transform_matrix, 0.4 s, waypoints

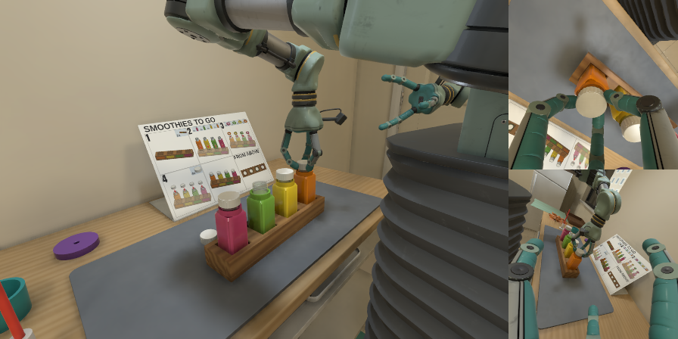R 424 -223 288, 15 99 -8, 99 -15 1, 142, tips 0 -82 147, 71 41 147, -71 41 147. L 460 71 154, 0 0 -100, -100 3 0, 32, tips 0 24 145, 16 -22 145, -21 -3 143. Base. Camera -33 446 346, 86 -40 -31, -44 -90 -5
right matrix: -0.003 0.988 0.152 0.424 0.082 -0.151 0.985 -0.223 0.997 0.015 -0.081 0.288; gripper: 0.142; thumb: 0.000 -0.082 0.147; index: 0.071 0.041 0.147; middle: -0.071 0.041 0.147
left matrix: -0.028 -1.000 -0.003 0.460 -1.000 0.028 0.000 0.071 0.000 0.003 -1.000 0.154; gripper: 0.032; thumb: 0.000 0.024 0.145; index: 0.016 -0.022 0.145; middle: -0.021 -0.003 0.143
base: 0.000 0.000 0.000

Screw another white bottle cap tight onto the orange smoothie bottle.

right matrix: -0.003 0.988 0.152 0.424 0.083 -0.151 0.985 -0.223 0.997 0.015 -0.082 0.288
left matrix: -0.046 -0.999 -0.003 0.461 -0.999 0.046 0.001 0.070 -0.001 0.003 -1.000 0.158; gripper: 0.035; thumb: 0.000 0.027 0.145; index: 0.018 -0.024 0.145; middle: -0.022 -0.004 0.143
